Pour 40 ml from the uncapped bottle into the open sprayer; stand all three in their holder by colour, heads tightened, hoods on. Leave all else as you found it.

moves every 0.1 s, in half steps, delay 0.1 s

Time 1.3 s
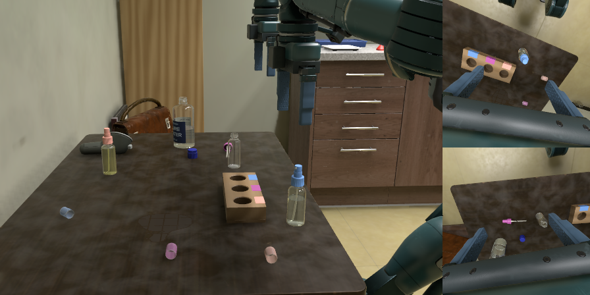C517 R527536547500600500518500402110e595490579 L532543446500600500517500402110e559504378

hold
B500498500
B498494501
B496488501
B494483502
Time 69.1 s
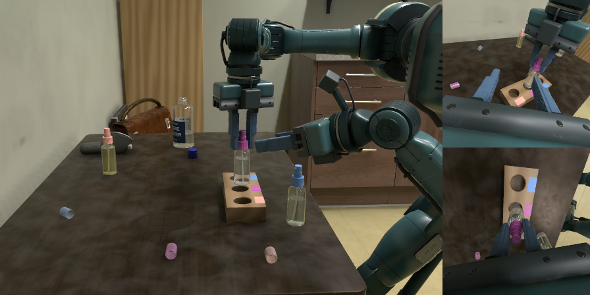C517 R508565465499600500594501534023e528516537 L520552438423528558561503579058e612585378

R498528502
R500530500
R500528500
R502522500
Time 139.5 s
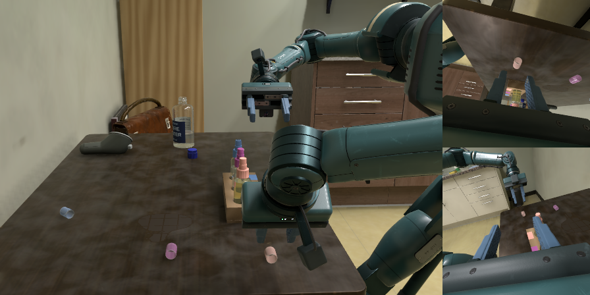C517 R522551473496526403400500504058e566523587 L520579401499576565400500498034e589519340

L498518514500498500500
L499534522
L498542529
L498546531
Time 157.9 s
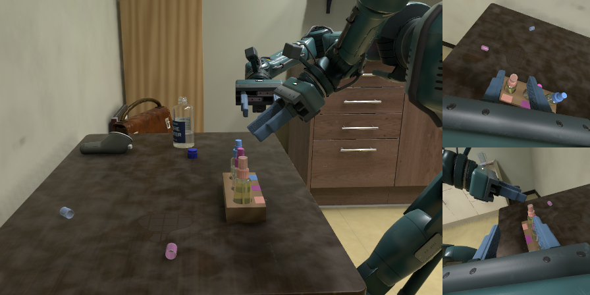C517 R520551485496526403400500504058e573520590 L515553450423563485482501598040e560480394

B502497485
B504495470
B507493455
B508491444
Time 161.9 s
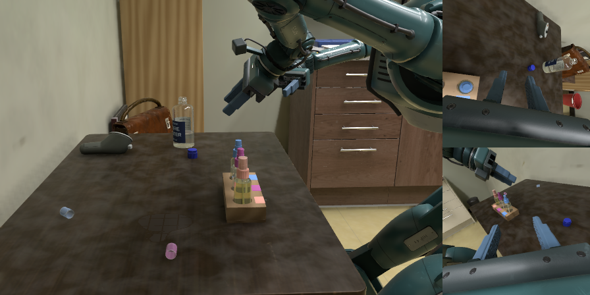C517 R533551549448526419416500554058e632520613 L502550495441571538504455589034e520488403

L465520386540466454500e580564353
L465522384538466452500e589562376
L467524386534466453500e589558402
L469528385531466451500e588550421
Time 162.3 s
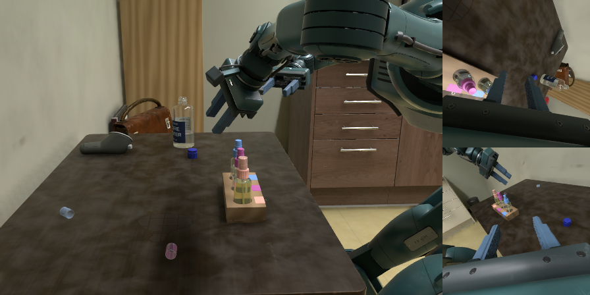C517 R533551549448526419416500554058e632520613 L494554468457577548462436567034e540504367

L469530385529466451500
L472528389527466452500
L473532387523466448500
L474534389521468448500
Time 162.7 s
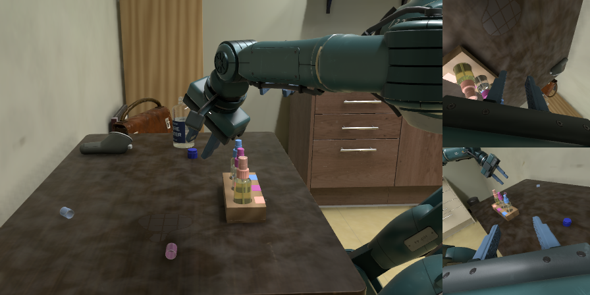C517 R533551549448526419416500554058e633521613 L488560445472578556426445540034e554513357

L474538391519468449500
L476542392515468449500
L479546396513470450500
L480550404510474454500
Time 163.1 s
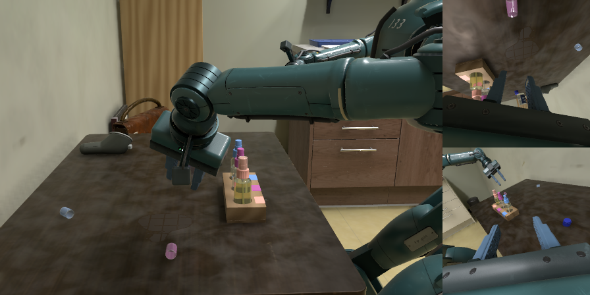C517 R533551549448526419416500554058e633521613 L483567424486578561407469518034e557515356

L482550418506476461500
L487542441504482473500
L490530461502488484500
L495516480501494492500e485496510
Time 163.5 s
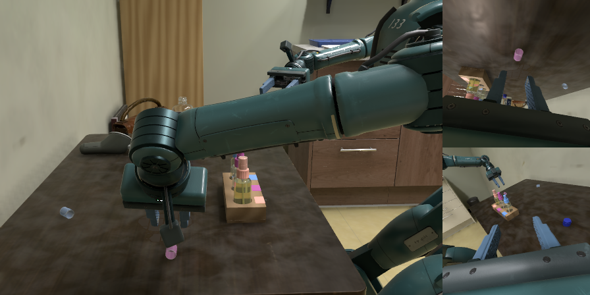C517 R533551549448526419416500554058e633521613 L479576407497577564400496500034e552515358

Le495494505
hold
hold
hold
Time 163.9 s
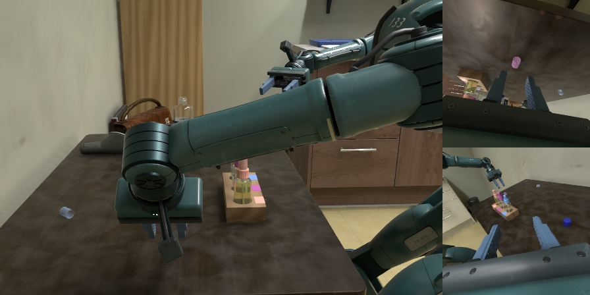C517 R533551549448526419416500554058e632520613 L479578405498576564400500498034e551514359

hold
hold
hold
hold
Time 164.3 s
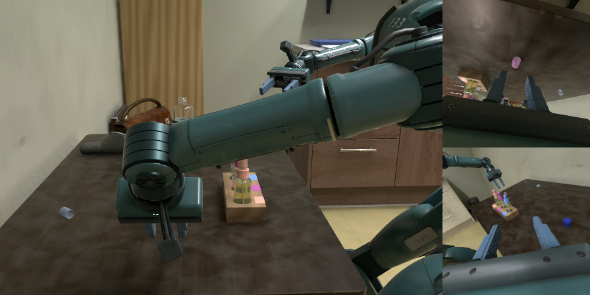C517 R533551549448526419416500554058e632520613 L479578405498577564400500498034e551514359

hold
hold
hold
hold
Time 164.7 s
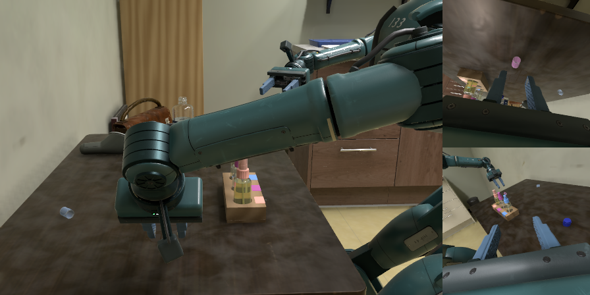C517 R533551549448526419416500554058e632520613 L479578405498577564400500498034e551514359

hold
hold
hold
hold
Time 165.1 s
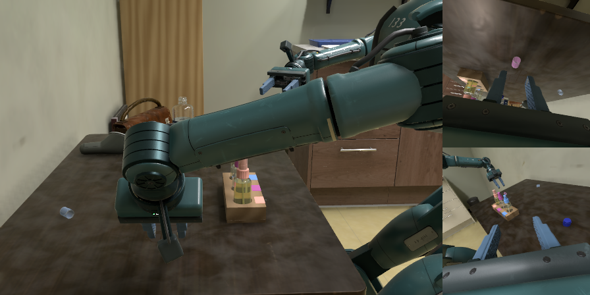C517 R533551549448526419416500554058e632520613 L479578405498577564400500498034e551514359

hold
hold
hold
hold
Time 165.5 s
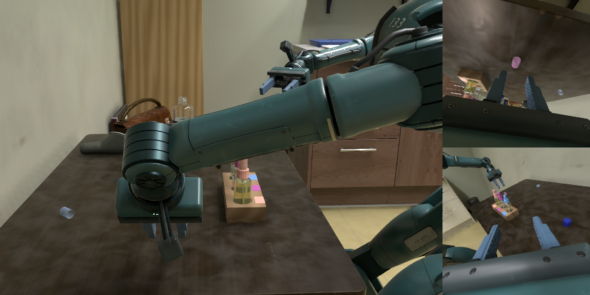C517 R533551549448526419416500554058e632520613 L479578405498577564400500498034e551514359

hold
hold
hold
hold
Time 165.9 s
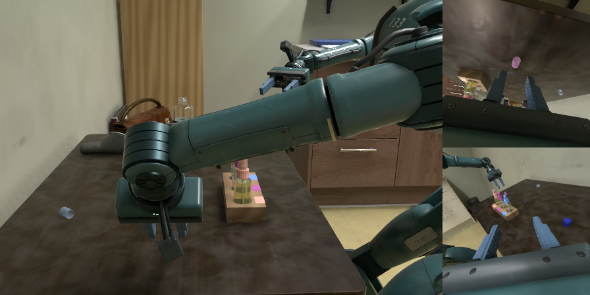C517 R533551549448526419416500554058e632520613 L479578405498577564400500498034e551514359

hold
hold
hold
hold
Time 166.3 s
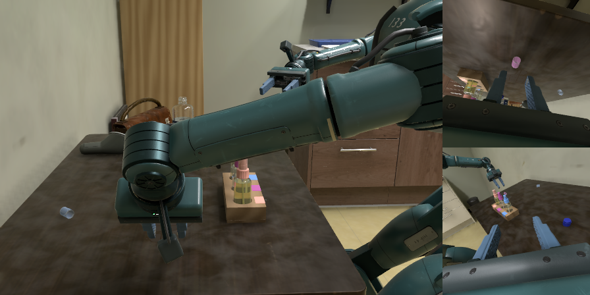C517 R533551549448526419416500554058e632520613 L479578405498577564400500498034e551514359

hold
L501508506
L502520512
L501534520
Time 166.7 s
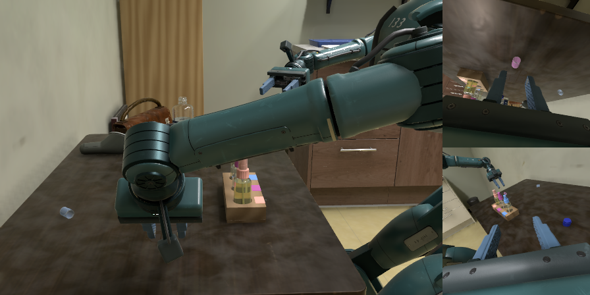C517 R533551549448526419416500554058e632520613 L479579405498577564400500498034e551514359

L500542526500498500500
L500544528
L501540524
L501530518
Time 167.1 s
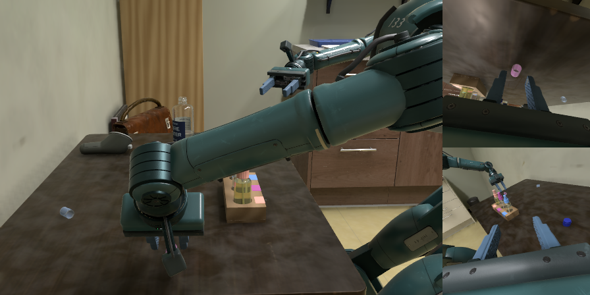C517 R533551549448526419416500554058e632520613 L479587410498577564400500497034e548515361

L499518510
hold
hold
L500500500500500500479
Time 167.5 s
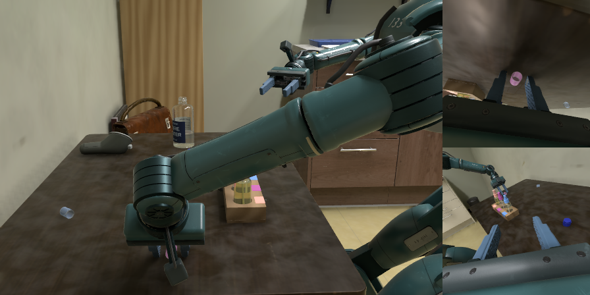C517 R533551549448526419416500554058e632520613 L479591413498577564400500497034e546516362

hold
hold
hold
hold
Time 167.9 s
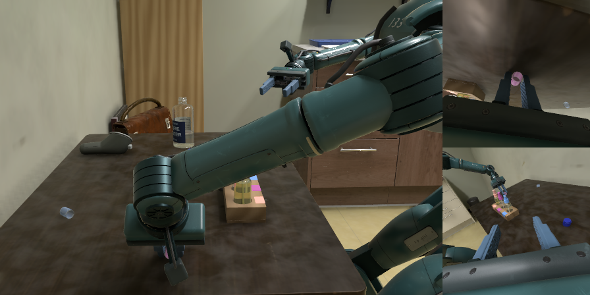C517 R533551549448526419416500554058e632520613 L479591413498577564400500497017e546516362

hold
L500500500500500500494
hold
hold
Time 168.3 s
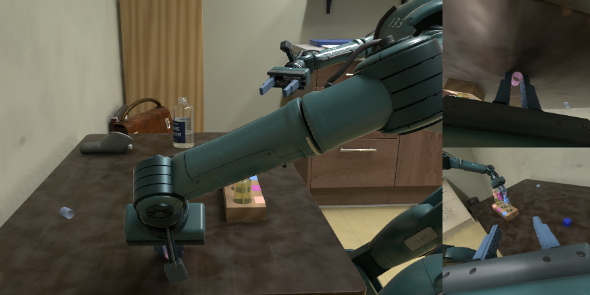C517 R533551549448526419416500554058e632520613 L479591413498577564400500497017e546516362

hold
hold
hold
hold
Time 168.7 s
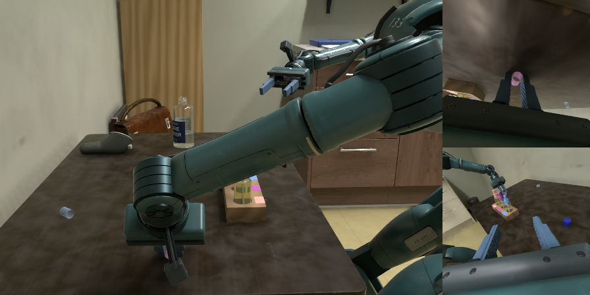C517 R533551549448526419416500554058e632520613 L479591413498577564400500497017e546516362

hold
hold
hold
hold
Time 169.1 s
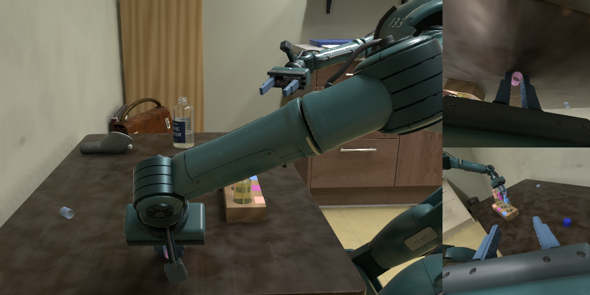C517 R533551549448526419416500554058e632520613 L479591413498577564400500497017e546516362

hold
hold
L500492500
L500480502
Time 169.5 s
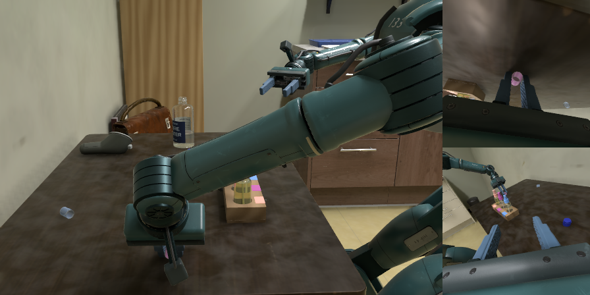C517 R533551549448526419416500554058e632520613 L479591413498577564400500497017e546516362

L503458508494504503500
L508442515487508506500
L518426528478514513500
L526420541467522521500
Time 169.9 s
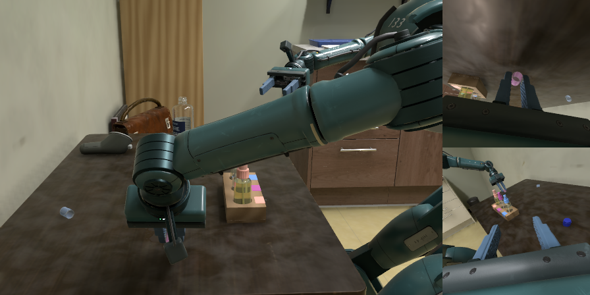C517 R533551549448526419416500554058e632520613 L480584414498579561400498499017e549514360

L534418556455530527500
L538424565448534530500
L543432573440538535500
L546440578435542540500
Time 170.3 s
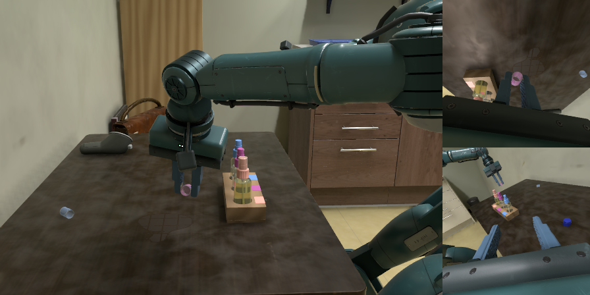C517 R533551549448526419416500554058e632520613 L486567425492593536404483522017e551511359

L547446584431544542500
L545456586431544542500e409422596
L545468588431544542500e404412629
L545480586433542540500e410414659
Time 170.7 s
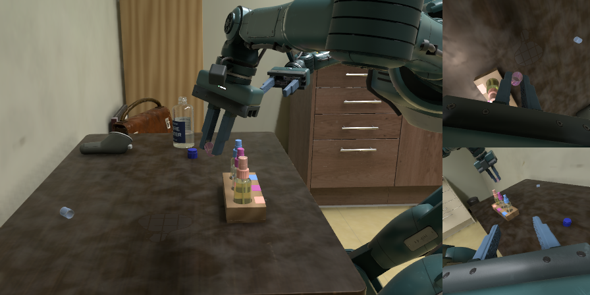C517 R533551549448526419416500554058e632520613 L497555444464593491427477564017e531494379

L542496581438540535500e427422682
L537510575444536532500
L529518558457528524500
L520520540472520516500
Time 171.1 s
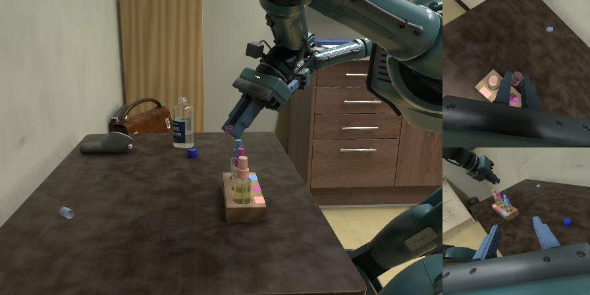C517 R533551549448526419416500554058e632520613 L506555460436571469452495587017e519483416

L509512521487510508500
hold
hold
hold
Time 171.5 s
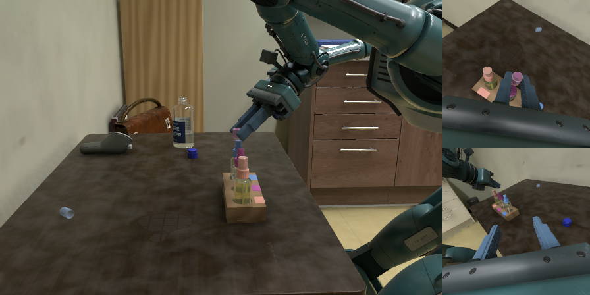C517 R533551549448526419416500554058e632520613 L507557463431564467457500590017e518484423

hold
hold
hold
hold
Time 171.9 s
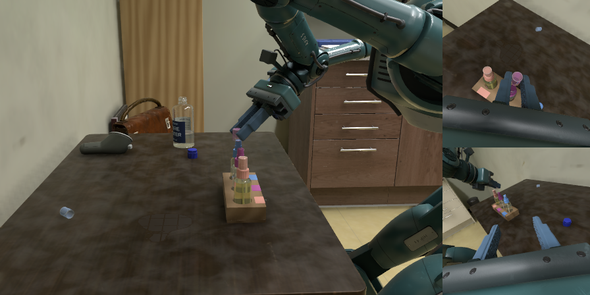C517 R533551549448526419416500554058e632520613 L507557463431564467457500590017e518484422

hold
hold
hold
hold
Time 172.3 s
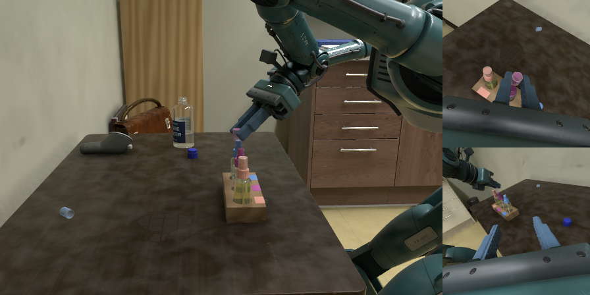C517 R533551549448526419416500554058e632520613 L507557463431564467457500590017e518484422

hold
hold
hold
hold
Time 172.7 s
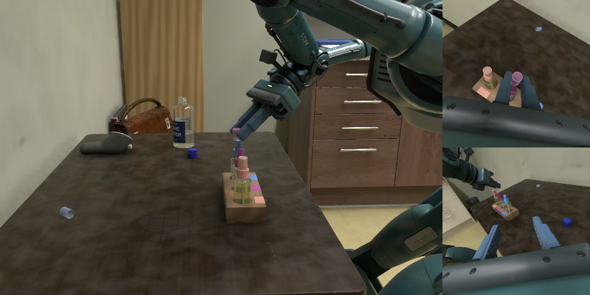C517 R533551549448526419416500554058e632520613 L507557463431565467457500590017e518484422

hold
hold
L504506501501500494500
L508510503505500489500
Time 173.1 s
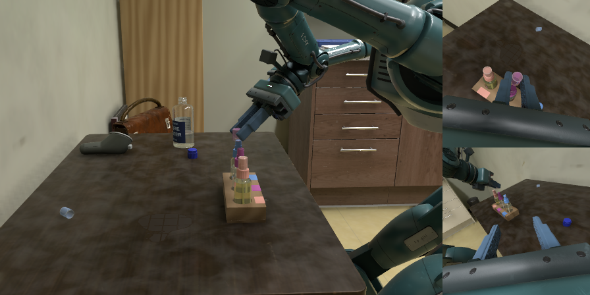C517 R533551549448526419416500554058e632520613 L507557463431565467457500590017e518484422

L511512505506500485500
L509512505506500485500
L505508503505500491500
hold
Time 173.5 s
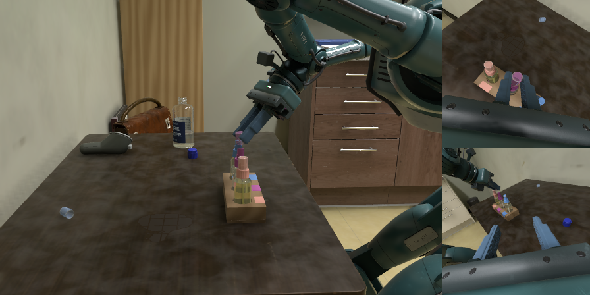C517 R533551549448526419416500554058e632520613 L509560464438572470457501590017e517485419

hold
hold
hold
hold
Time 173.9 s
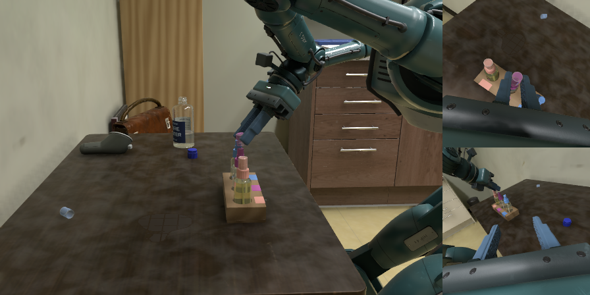C517 R533551549448526419416500554058e632520613 L509560464438573470457500590017e517485419

hold
hold
hold
hold
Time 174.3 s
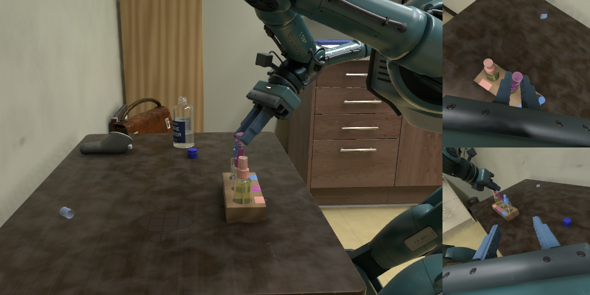C517 R533551549448526419416500554058e632520613 L509560464438573470457500590017e517485419

hold
hold
hold
L500502500
